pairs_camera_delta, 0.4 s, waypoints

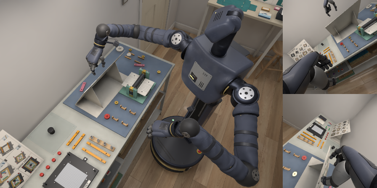R -246 -142 1132, 1 58 81, -58 67 -47, 39, tips 15 9 124, 15 84 125, 6 43 74, -10 40 66, -22 39 59. L 84 186 915, -4 57 82, 90 38 -23, 34, tips 15 -23 125, 21 -72 125, 4 -71 126, -12 -72 122, -27 -74 109. Base. Camera 1194, 4 -57 -82

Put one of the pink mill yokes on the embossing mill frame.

R: position x=-57 y=-3 z=-6 rotation rx=-0.3 ry=+13.4 rz=+21.5 grip=-1 thumb thumb_x=+0 thumb_y=+0 thumb_z=+0 middle middle_x=+0 middle_y=+0 middle_z=+0 ring ring_x=+0 ring_y=+0 ring_z=-1 little little_x=+1 little_y=+1 little_z=+0 | L: position x=+0 y=+0 z=+0 grip=+1 thumb thumb_x=+0 thumb_y=+0 thumb_z=+0 middle middle_x=+0 middle_y=-1 middle_z=+0 ring ring_x=+0 ring_y=+0 ring_z=+0 little little_x=+0 little_y=+0 little_z=+0 | base forward=+0 left=+0 turn_left=+0.0
